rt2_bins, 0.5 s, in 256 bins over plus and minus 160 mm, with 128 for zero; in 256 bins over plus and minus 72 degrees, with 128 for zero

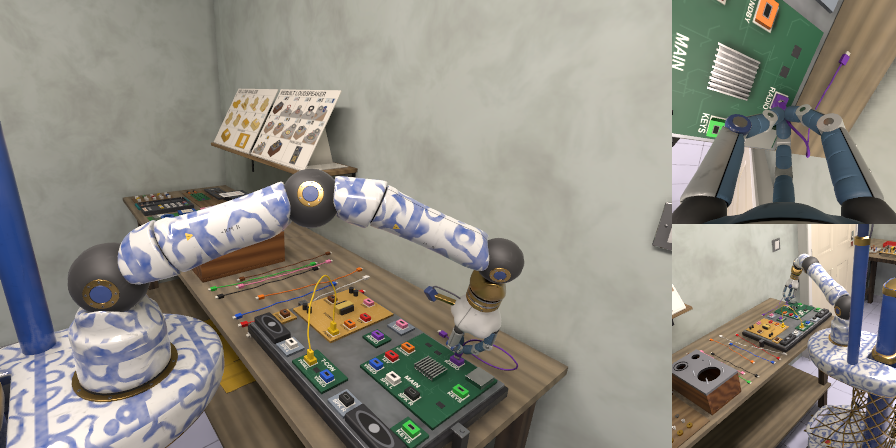R 631 -272 99, 21 29 -94, 98 -10 19, 1, tips 0 -8 146, 9 4 146, -8 4 146. Base. Camera 17 -637 588, 57 75 -33, 80 -60 2

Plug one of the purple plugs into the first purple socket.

0 128 128 126 128 128 127 255 128 128 128 128 128 128 128 128 128 128 128 128
